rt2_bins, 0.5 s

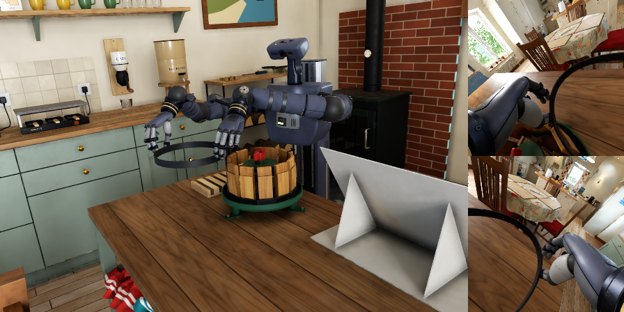R 781 -113 214, 22 17 -96, 98 -7 21, 24, tips 13 27 124, 24 66 125, 7 67 125, -10 40 66, -21 39 60. L 734 133 214, 27 -8 -96, -87 -44 -21, 24, tips 12 -28 124, 24 -66 125, 7 -67 125, -10 -40 66, -22 -39 59. Base. Camera 1550 895 560, -72 -63 -30, -64 77 -7

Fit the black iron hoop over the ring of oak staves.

0 90 189 150 128 128 128 217 117 138 126 126 127 128 128 124 126 128 128 126 128 128 126 91 189 150 128 128 128 182 129 128 128 128 128 128 128 128 128 128 128 128 128 128 128 128 128 128
